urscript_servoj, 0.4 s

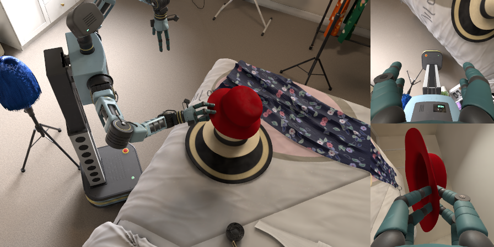R joints 1 104 -29 127 -44 -66 142, 531 -429 1256, 93 -22 28, -30 -5 95, 0, tips 18 -7 128, 19 8 131, -19 8 130, -19 -4 127. L joints 142 9 -109 75 -39 97 -30, 411 -1 1349, 0 0 -100, 0 -100 0, 112, tips 19 66 131, 19 -66 131, -19 -66 131, -19 66 131. Torso joints 810. Camera 71 -1253 2389, 22 56 -80, 95 -32 4
servoj([0.0150, 1.8233, -0.5050, 2.2240, -0.7647, -1.1557, 2.4786]) # right
rq_move(255) # right
set_thumb([0.018, -0.007, 0.128]) # right
set_index([0.019, 0.008, 0.131]) # right
set_middle([-0.019, 0.008, 0.130]) # right
set_ring([-0.019, -0.004, 0.127]) # right
servoj([2.4832, 0.1508, -1.9000, 1.3007, -0.6722, 1.6977, -0.5183]) # left
rq_move(0) # left
set_thumb([0.019, 0.066, 0.131]) # left
set_index([0.019, -0.066, 0.131]) # left
set_middle([-0.019, -0.066, 0.131]) # left
set_ring([-0.019, 0.066, 0.131]) # left
set_torso([0.810])

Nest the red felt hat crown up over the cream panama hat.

servoj([0.0110, 1.7889, -0.4659, 2.1850, -0.7683, -1.0599, 2.4543]) # right
set_thumb([0.019, 0.011, 0.121]) # right
set_index([0.019, -0.033, 0.092]) # right
set_middle([-0.019, -0.032, 0.092]) # right
set_ring([-0.019, 0.023, 0.110]) # right
servoj([2.4829, 0.1520, -1.9002, 1.3003, -0.6723, 1.6984, -0.5193]) # left
